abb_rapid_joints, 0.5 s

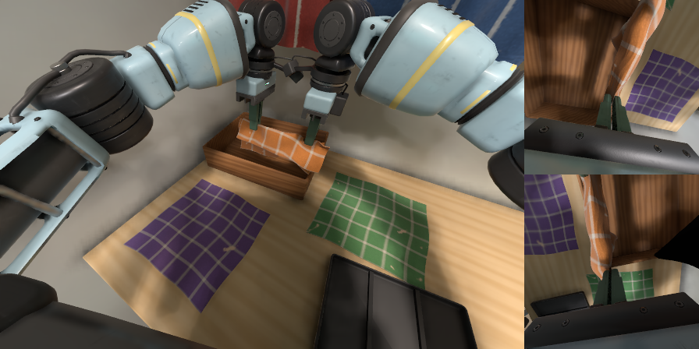R joints 130 6 -80 59 94 -100 -21, 604 -17 191, 0 7 -100, 97 -24 -1, 2. L joints 131 10 -84 48 90 -107 -66, 646 128 189, -5 7 -100, -97 24 6, 5. Torso joints 340. Base. Head 12 45. Camera 216 17 443, 69 15 -71, 21 -98 0
T_ROB_R: MoveAbsJ [130.3,5.9,-80.4,59.4,94.3,-100.1,-21.2], vmax, fine, tool0;
T_ROB_R: g_MoveTo 2.5;
T_ROB_L: MoveAbsJ [131.2,9.6,-83.5,47.7,90.2,-107.0,-65.6], vmax, fine, tool0;
T_ROB_L: g_MoveTo 4.6;
Set_torso [339.9];
Set_base [0.0,0.0,0.0];
Set_head [12.1,45.0];

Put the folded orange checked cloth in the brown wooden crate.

T_ROB_R: MoveAbsJ [129.7,-1.9,-79.9,47.2,92.8,-98.1,-26.0], vmax, fine, tool0;
T_ROB_R: g_MoveTo 0.0;
T_ROB_L: MoveAbsJ [130.7,9.9,-84.7,41.9,87.6,-107.1,-72.2], vmax, fine, tool0;
T_ROB_L: g_MoveTo 0.0;
Set_base [0.0,0.2,0.0];
